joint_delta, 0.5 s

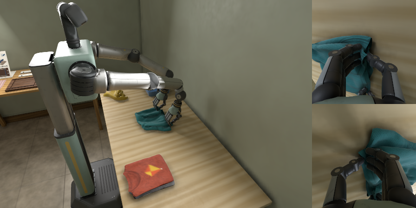R joints 79 -6 -129 29 -72 36 -50, 591 -99 20, -26 0 -97, -97 0 26, 5, tips 0 -9 141, 23 13 145, 0 13 145, -23 13 145. L joints 81 0 -121 42 -74 28 -46, 562 94 31, -30 0 -95, 95 0 -30, 7, tips 0 11 142, 23 -14 145, 0 -13 145, -23 -14 145. Torso joints 805. Base. Camera 131 -1022 897, 28 77 -57, 94 -34 0

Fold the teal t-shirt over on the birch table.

R497495491492503508500495t500504500i500496500m500495500r500496500 L500503502506500497502494t500494497i500504499m500505499r500505499 B500500500
